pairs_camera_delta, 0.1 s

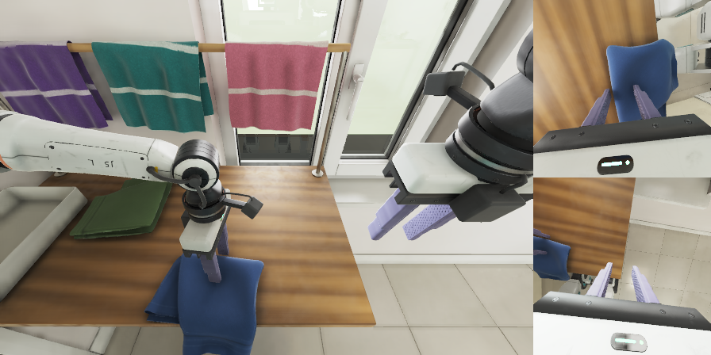R 201 83 317, 0 61 79, 100 0 0, 46. L -105 191 449, -1 81 59, -11 58 -80, 53. Base. Head 0 42. Camera 467, 0 -74 -67

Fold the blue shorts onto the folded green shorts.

R: position x=+0 y=+0 z=+0 | L: position x=+0 y=+6 z=+5 rotation rx=+0.1 ry=+0.0 rz=+0.0 | base forward=+0 left=+0 turn_left=+0.0 | head pan=-0.1 tilt=-0.1
